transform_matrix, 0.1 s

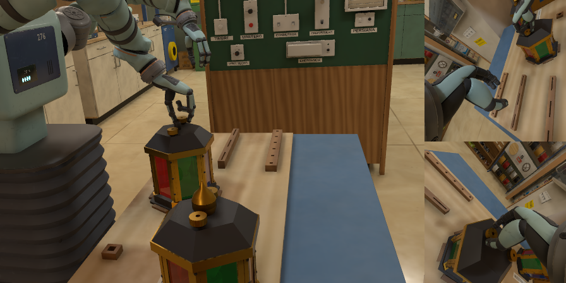R 426 41 203, 0 -1 -100, 100 0 0, 11, tips 9 23 105, 15 55 106, 5 38 58. L 405 312 289, 0 0 -100, -79 61 0, 34, tips 13 -16 104, 20 -62 105, 6 -62 105. Base. Camera 720 -859 491, -23 91 -35, 97 21 -8
right matrix: -0.002 1.000 0.000 0.426 1.000 0.002 -0.006 0.041 -0.006 0.000 -1.000 0.203; gripper: 0.011; thumb: 0.009 0.023 0.105; index: 0.015 0.055 0.106; middle: 0.005 0.038 0.058
left matrix: -0.614 -0.790 -0.001 0.405 -0.790 0.614 0.001 0.312 0.000 0.001 -1.000 0.289; gripper: 0.034; thumb: 0.013 -0.016 0.104; index: 0.020 -0.062 0.105; middle: 0.006 -0.062 0.105
base: 0.000 0.000 0.000

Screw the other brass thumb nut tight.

right matrix: -0.001 1.000 -0.001 0.426 1.000 0.001 -0.007 0.041 -0.007 -0.001 -1.000 0.203; gripper: 0.000; thumb: 0.015 0.026 0.103; index: 0.013 0.051 0.105
left index: 0.020 -0.063 0.105
